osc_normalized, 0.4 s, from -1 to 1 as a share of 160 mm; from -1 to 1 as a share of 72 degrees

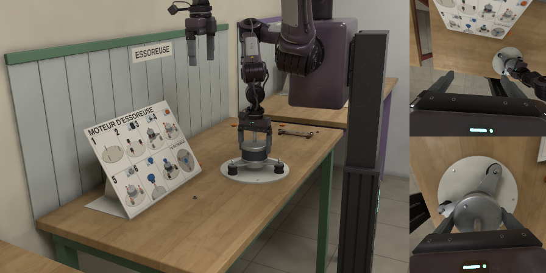R 272 26 86, 0 0 -100, 100 -8 0, 98. L 343 296 452, 0 0 -100, 0 -100 0, 110. Base. Camera -227 1443 619, 42 -85 -31, -90 -44 -3

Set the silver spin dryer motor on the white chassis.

[0.000, 0.000, -0.018, -0.003, 0.000, 0.001, -1.00, -0.001, 0.002, 0.000, 0.000, 0.000, 0.000, -1.00, 0.000, 0.000, 0.000]
